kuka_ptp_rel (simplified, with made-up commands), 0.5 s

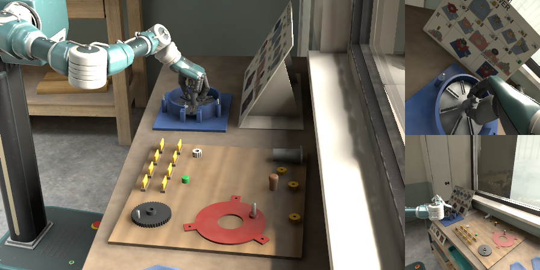R joints 86 27 -95 107 48 -72 74, 545 50 51, 2 0 -100, 97 25 2, 15, tips 15 32 124, 24 62 125, 5 61 125, -10 43 56, -22 42 51. Torso joints 600. Base. Camera 1097 -1705 906, -25 84 -47, 96 27 -3

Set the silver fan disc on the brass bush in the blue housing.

PTP_REL {A1 -0.05, A2 -0.07, A3 -0.01, A4 -0.22, A5 0.00, A6 0.10, A7 -0.11}
GRIP(27.5)
SET_thumb({thumb_x -1.2, thumb_y -26.3, thumb_z 6.2})
SET_index({index_x 2.1, index_y 18.4, index_z 4.3})
SET_middle({middle_x 0.0, middle_y 15.2, middle_z 3.5})
